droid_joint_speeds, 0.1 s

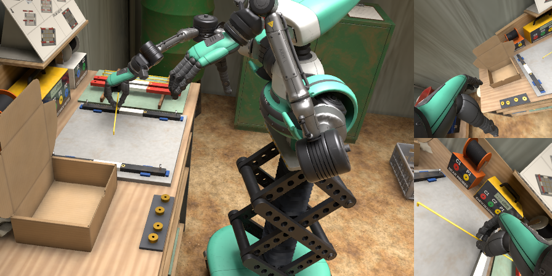R joints 97 51 -88 105 52 -73 64, 596 -192 945, 6 -6 -100, 99 -11 6, 1, tips 16 37 124, 24 53 125, 6 54 125, -10 41 62, -21 40 56. L joints 116 67 -48 104 88 -114 34, 413 323 1268, 0 0 -100, -100 0 0, 96, tips 15 12 123, 21 -106 124, 4 -106 125, -13 -107 122, -28 -104 102. Torso joints 220. Base. Camera 589 1151 1701, -20 -81 -55, -98 18 9

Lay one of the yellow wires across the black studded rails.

[0.02, -0.91, -0.07, -0.63, -0.23, -0.45, 0.70, 1.00, 0.000, 0.000, 0.000, 0.000, 0.000, 0.000, 0.000, 0.000, 0.000, 0.000, 0.000, 0.000, 0.000, 0.000, 0.000, 0.03, -0.02, 0.00, -0.02, 0.00, -0.02, 0.00, 0.00, 0.000, 0.000, 0.000, 0.000, 0.000, 0.000, 0.000, 0.000, 0.000, 0.000, 0.000, 0.000, 0.000, 0.000, 0.000, -0.007, 0.000, 0.000, 0.00]
